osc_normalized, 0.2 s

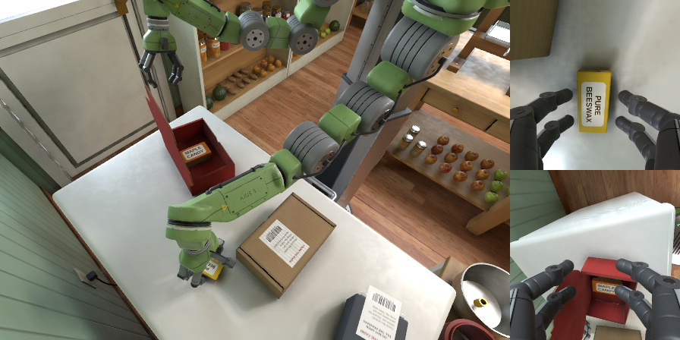R 614 -215 1079, 19 30 -94, -96 -15 -24, 49, tips 19 -33 146, 18 33 147, -18 33 147, -18 -33 147. L 663 342 917, 0 0 -100, 77 64 0, 54, tips 18 35 146, 18 -35 147, -18 -35 147, -18 35 147. Base. Camera 656 572 1623, -27 -52 -81, -92 39 5

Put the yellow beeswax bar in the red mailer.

[0.000, 0.000, 0.000, 0.000, 0.000, 0.000, 0.22, 0.000, 0.000, 0.000, 0.000, 0.000, 0.000, 0.000, 0.000, 0.000, 0.000, 0.000, 0.000, -0.005, 0.001, -0.057, 0.000, 0.000, 0.000, 0.14, 0.000, 0.024, 0.006, 0.000, -0.045, 0.005, 0.000, -0.046, 0.005, 0.000, 0.045, 0.005, 0.000, 0.000, 0.000]
